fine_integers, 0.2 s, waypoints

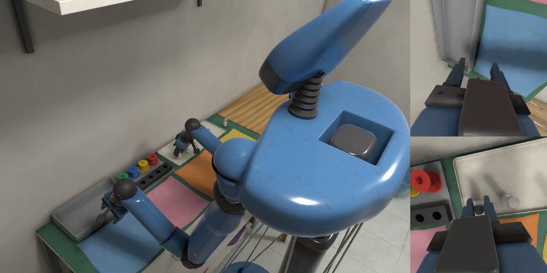R 645 -207 44, 38 0 -93, 0 -100 0, 25. L 522 311 134, 45 0 -89, -89 0 -45, 60. Base. Camera -190 759 1113, 46 -66 -60, -79 -61 7
64469,-20676,4419,30801,82,6032,2519,52186,31148,13392,-19594,19646,-4650,6007,0,0,0

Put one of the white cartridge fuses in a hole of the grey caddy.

64463,-20675,4414,30800,82,6035,1822,52187,31148,13393,-19594,19646,-4650,6007,-3,13,1
